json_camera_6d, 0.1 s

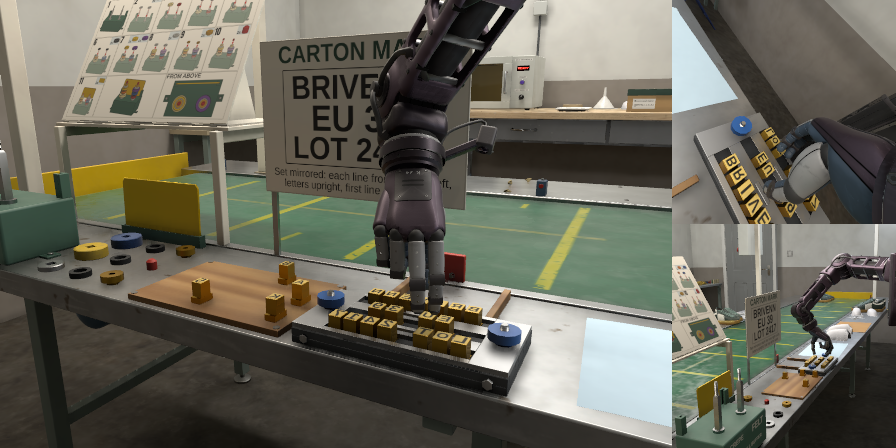R 87 64 519, 6 95 30, -14 31 -94, 38, tips 13 14 104, 20 64 105, 5 65 105, -8 34 55, -18 33 50. Base. Camera 242, -1 -97 -24
{"arm": {"position": [0.087, 0.064, 0.519], "rotation": [0.988, -0.008, -0.155, -0.145, 0.310, -0.940], "gripper": 0.038, "thumb": [0.013, 0.014, 0.104], "index": [0.020, 0.064, 0.105], "middle": [0.005, 0.065, 0.105], "ring": [-0.008, 0.034, 0.055], "little": [-0.018, 0.033, 0.050]}, "base": [0.000, 0.000, 0.000]}

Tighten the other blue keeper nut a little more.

{"arm": {"position": [0.113, 0.068, 0.506], "rotation": [0.971, -0.130, 0.200, 0.229, 0.275, -0.934], "gripper": 0.039, "thumb": [0.013, 0.013, 0.104], "index": [0.020, 0.065, 0.105], "middle": [0.006, 0.066, 0.105], "ring": [-0.008, 0.034, 0.055], "little": [-0.018, 0.033, 0.049]}, "base": [0.000, 0.000, 0.000]}
